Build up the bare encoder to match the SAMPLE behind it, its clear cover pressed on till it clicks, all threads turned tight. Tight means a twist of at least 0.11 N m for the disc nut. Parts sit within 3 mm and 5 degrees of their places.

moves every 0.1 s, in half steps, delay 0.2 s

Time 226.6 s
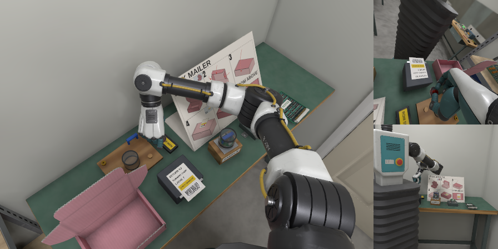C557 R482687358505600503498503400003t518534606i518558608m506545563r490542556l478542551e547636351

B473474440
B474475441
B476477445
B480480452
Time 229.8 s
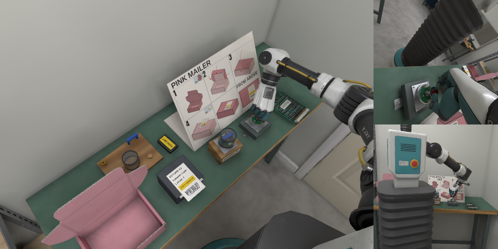C557 R569709396482598502487500401003t518534606i518558608m506545563r490542556l478542551e613638353

hold
hold
R500496496
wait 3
R501496498498500499500
R503498497494500498500
R503502497
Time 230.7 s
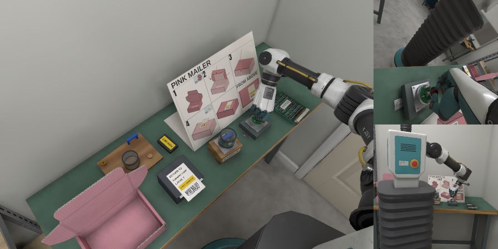C557 R570709396482598502487500401003t518534606i518558608m506545563r490542556l478542551e613638353

R499506497
R499508497
R500510496
R500512496
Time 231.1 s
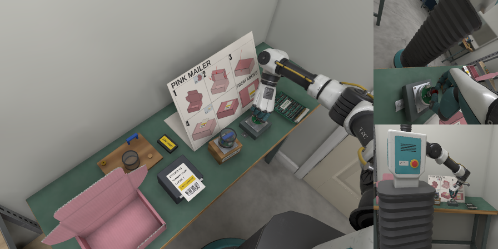C557 R570710396483599499487497401003t518534606i518558608m506545563r490542556l478542551e611640353

R500514496
R499510497
R499506497
Rt499503499i501495497r500501500
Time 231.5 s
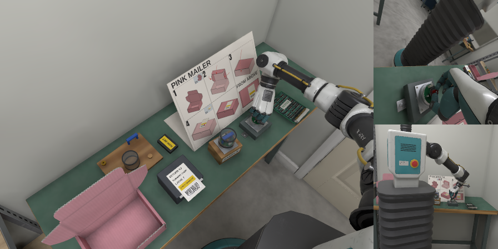C557 R570713396483599500487497401003t518534606i518558608m506545563r490542556l478542551e609642352

hold
hold
Rt500502499i501497499
Rt501500500i500500501r500499500
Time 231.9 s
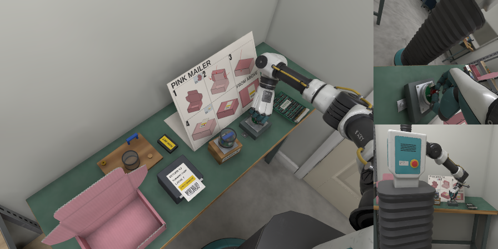C557 R570714396483599500487497401003t517534606i518558607m506545563r490543556l478542551e608643352

Rt501498500i500502500
Rt500495501i499504499
Rt500495500i499505499
Rt500497500m500499502r500500501l500499501
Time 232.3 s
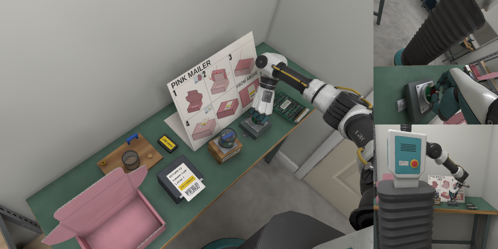C557 R570714396483599500487497401005t518533606i518559608m506545563r490542556l478542551e608643352

Ri500503500m500499505r500498503
Rm500498507r500499506l501498505
Rm500499507r500499504l501499503
R500492496m500500506r500500503l501498504
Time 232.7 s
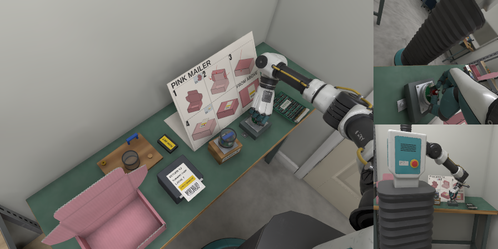C557 R570714396483599500487497401011t518529606i518564607m506544566r490541558l478541552e608643352

R497482497r500500502l501499503
R491472495501502498500r500500502
R480460490500506496500t499497500i499503500m500500501r500500502l500500502
R468450488499512491500m500500501r500500502
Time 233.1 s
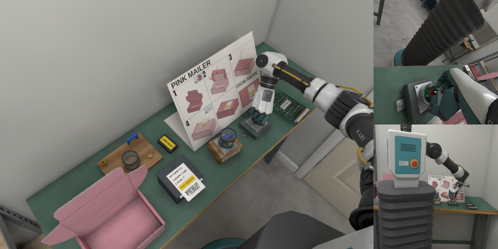C557 R570713396483599500487498401011t518529606i518565607m506543573r490540563l479539557e608642352

R451442482499518487500r500500502l500500501
R436438476500524483500l500501501
R426434470501528481500r500500501
R419434466499532480500
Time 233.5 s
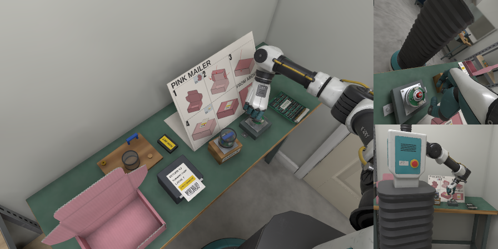C557 R564704394489599500479498402015t517526606i517568607m506543574r490540565l479539559e611638353

R418434461499536480500
R423438461501536481500
R430444463502534484500
R442452468500530487500
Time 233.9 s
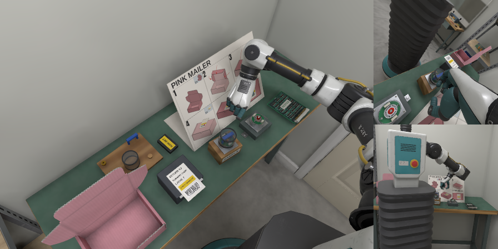C557 R547690386505600501456504410015t517526606i517568607m506543574r490540566l478539559e609638354

R456462475501524492500
R470474483501516496500
R483484489501510498500
R492492493
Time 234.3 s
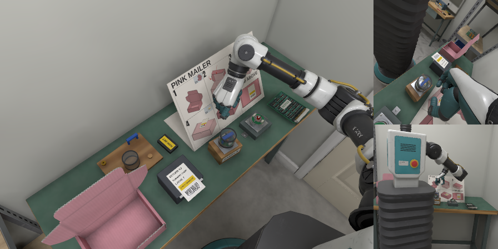C557 R536681381514599501440509420015t517526606i517568607m506543574r490540566l478539559e604640354

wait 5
R501498498
hold
hold
hold
B500500503
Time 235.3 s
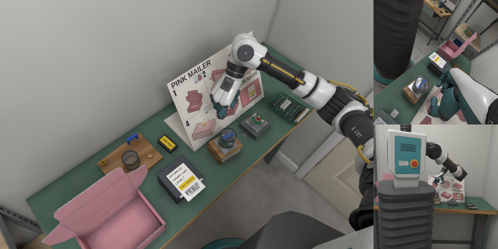C557 R535680380514599500438509422015t517526606i517568607m506543574r490540566l478539559e604641354

B501499514
B502498529
B503497543
B504497555
B505496564
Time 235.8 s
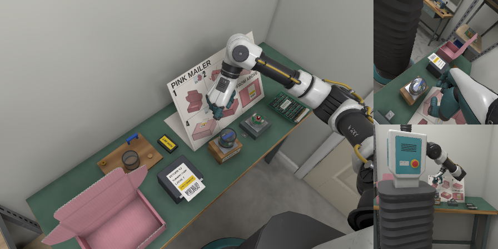C557 R529680379514599501441509420015t517526606i517568607m506543574r490540566l478539559e599641356

B505496570
B506495573
B506495572
B505496567
